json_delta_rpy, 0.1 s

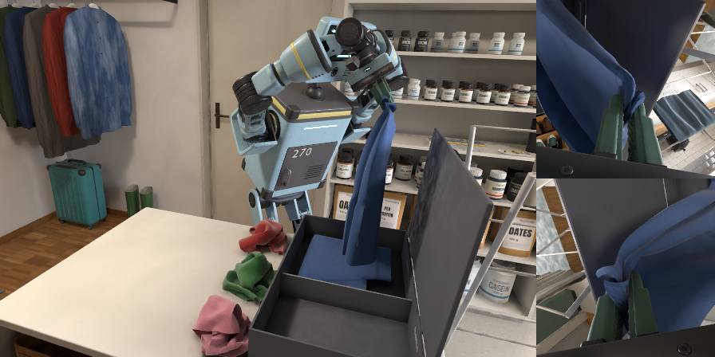R 600 -165 1339, 49 30 -82, -62 -53 -57, 7. L 515 -64 1339, 63 8 -77, 63 54 57, 7. Base. Camera 1216 -910 1467, -79 50 -35, 52 85 4

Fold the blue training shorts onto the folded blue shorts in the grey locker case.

{"right": {"position": {"x": 6.6, "y": 5.2, "z": -2.3}, "grip": 0.04}, "left": {"position": {"x": 6.2, "y": 5.8, "z": -2.7}, "rotation": {"roll": 0.0, "pitch": 0.0, "yaw": 0.2}, "grip": 0.05}}
